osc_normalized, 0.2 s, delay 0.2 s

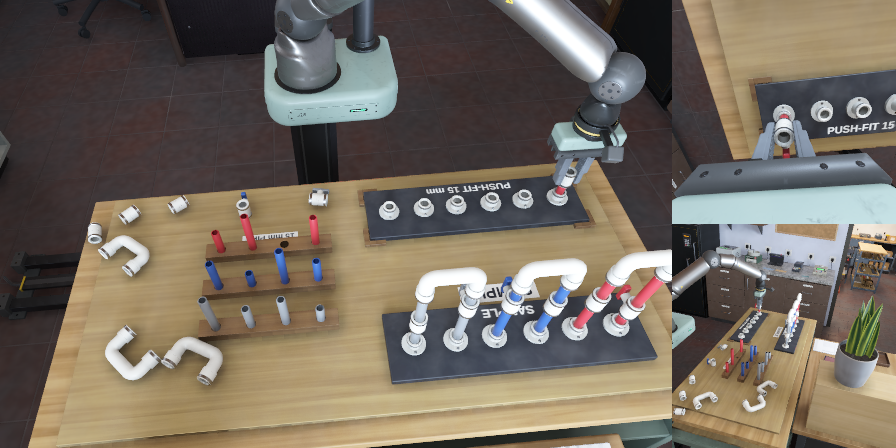R 473 481 90, 0 0 -100, -2 -100 0, 24. Base. Camera 1077 13 803, -60 2 -80, 8 100 -4

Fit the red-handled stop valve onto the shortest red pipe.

[0.000, 0.000, 0.000, 0.000, 0.000, 0.000, 0.36, 0.000, 0.000, 0.000]
